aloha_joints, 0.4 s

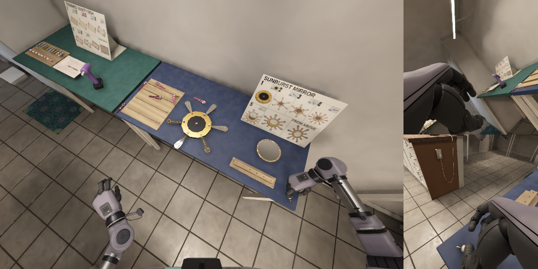R joints -14 55 98 88 -103 -71, 215 -464 48, -49 -12 -86, -2 99 -12, 11, tips 15 28 108, 22 65 110, 5 43 74, -11 40 66, -27 38 59. L joints -55 24 117 -96 -52 125, 261 399 143, 63 44 -64, -53 -37 -77, 34, tips 15 -22 125, 23 -72 125, 5 -72 125, -11 -40 66, -27 -38 59. Torso joints 634. Base. Head 0 66. Camera 220 0 786, 41 0 -91, 0 -100 0
[-0.957, 0.417, 2.048, -1.669, -0.907, 2.183, 0.36, 0.015, -0.022, 0.125, 0.023, -0.072, 0.125, 0.005, -0.072, 0.125, -0.011, -0.040, 0.066, -0.027, -0.038, 0.059, -0.242, 0.967, 1.719, 1.543, -1.790, -1.239, 0.11, 0.015, 0.028, 0.108, 0.022, 0.065, 0.110, 0.005, 0.043, 0.074, -0.011, 0.040, 0.066, -0.027, 0.038, 0.059, 0.634, 0.000, 0.000, 0.000, 0.001, 1.150]

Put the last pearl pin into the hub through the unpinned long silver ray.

[-0.956, 0.417, 2.048, -1.668, -0.907, 2.181, 0.36, 0.015, -0.022, 0.125, 0.023, -0.072, 0.125, 0.005, -0.072, 0.125, -0.011, -0.040, 0.066, -0.027, -0.038, 0.058, -0.243, 0.967, 1.720, 1.543, -1.788, -1.239, 0.11, 0.015, 0.028, 0.108, 0.023, 0.065, 0.110, 0.005, 0.043, 0.074, -0.011, 0.040, 0.066, -0.027, 0.038, 0.060, 0.634, -0.004, -0.018, 0.023, 0.001, 1.150]
